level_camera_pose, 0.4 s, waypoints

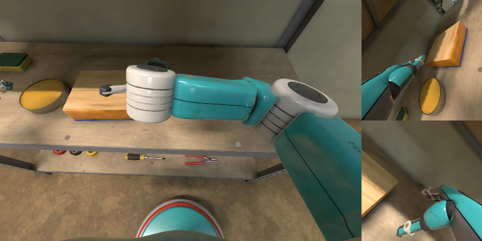R -66 246 241, -19 93 32, 9 -31 95, 63, tips 13 -8 81, 14 67 83, 3 70 83, -8 70 80, -19 69 68. L -394 247 180, 16 96 25, -51 30 -81, 12, tips 46 -58 57, 22 -77 77, 4 -82 82, -13 -77 78, -28 -65 67. Head 2 60. Camera 365, 0 87 50, 100 0 0
R484561310481593532509469595063t500500500i500500500m500500500r500500500l500500500 L402562295516596525449530419012t500500500i500500500m500500500r500500500l500500500 E500500

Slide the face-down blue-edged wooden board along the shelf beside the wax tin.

R488558307482593532509469595063t498501500i500503499 L397558292516596525449530420011t499500500i499500500l499500500
